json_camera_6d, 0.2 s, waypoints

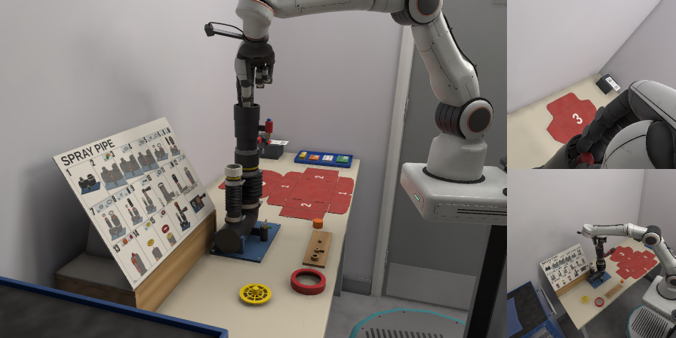R -21 -188 1131, -1 92 38, -4 -38 92, 12, tips 21 49 177, 34 82 178, 9 83 178, -14 61 80, -31 59 72. Base. Camera 586, 1 -95 -32
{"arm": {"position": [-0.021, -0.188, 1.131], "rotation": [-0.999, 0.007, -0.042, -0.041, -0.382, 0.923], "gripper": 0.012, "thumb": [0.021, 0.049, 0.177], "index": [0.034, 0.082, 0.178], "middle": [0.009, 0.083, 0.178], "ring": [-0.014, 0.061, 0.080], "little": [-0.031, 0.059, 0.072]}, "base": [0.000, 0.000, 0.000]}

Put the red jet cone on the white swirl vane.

{"arm": {"position": [-0.020, -0.184, 1.133], "rotation": [-0.999, 0.009, -0.040, -0.040, -0.378, 0.925], "gripper": 0.000, "thumb": [0.021, 0.061, 0.174], "index": [0.032, 0.076, 0.176], "middle": [0.008, 0.078, 0.176], "ring": [-0.015, 0.060, 0.080], "little": [-0.030, 0.059, 0.072]}, "base": [0.000, 0.000, 0.000]}
